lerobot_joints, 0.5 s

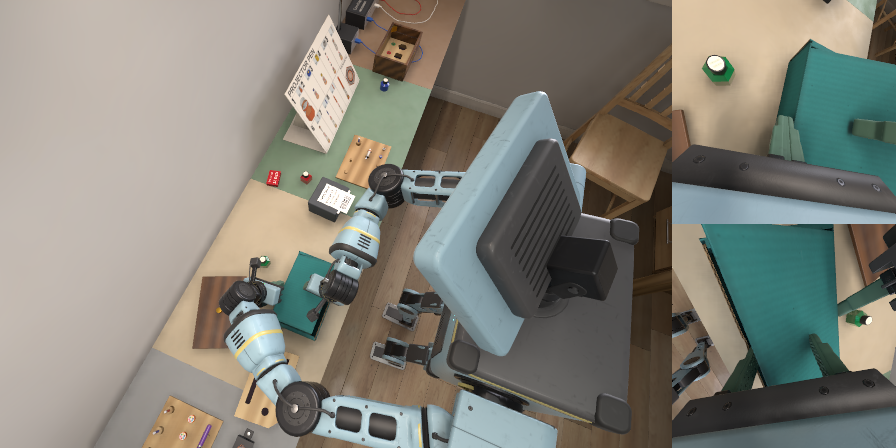R joints 80 2 -91 93 49 -90 1, 415 75 107, 32 1 -95, 95 0 32, 68. L joints 83 20 -88 54 110 -73 -59, 537 95 78, -22 -47 -86, -96 -2 26, 0. Torso joints 500. Base. Camera 324 228 1098, 11 -36 -93, -93 -37 3
{"right_j1.pos": 79.7, "right_j2.pos": 2.0, "right_j3.pos": -90.5, "right_j4.pos": 93.3, "right_j5.pos": 49.2, "right_j6.pos": -90.2, "right_j7.pos": 1.2, "right_grip.pos": 62, "left_j1.pos": 82.7, "left_j2.pos": 20.2, "left_j3.pos": -87.7, "left_j4.pos": 54.4, "left_j5.pos": 109.8, "left_j6.pos": -73.1, "left_j7.pos": -58.8, "left_grip.pos": 0, "t1.pos": 499.6, "forward.pos": 0.0, "left.pos": 0.0, "turn_left.pos": 0.0}

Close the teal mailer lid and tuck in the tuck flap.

{"right_j1.pos": 78.7, "right_j2.pos": 1.3, "right_j3.pos": -87.8, "right_j4.pos": 87.0, "right_j5.pos": 59.9, "right_j6.pos": -89.6, "right_j7.pos": -5.0, "right_grip.pos": 83, "left_j1.pos": 82.7, "left_j2.pos": 20.3, "left_j3.pos": -87.7, "left_j4.pos": 54.5, "left_j5.pos": 109.8, "left_j6.pos": -73.1, "left_j7.pos": -58.7, "left_grip.pos": 0, "t1.pos": 499.2, "forward.pos": 0.1, "left.pos": 0.0, "turn_left.pos": 0.0}
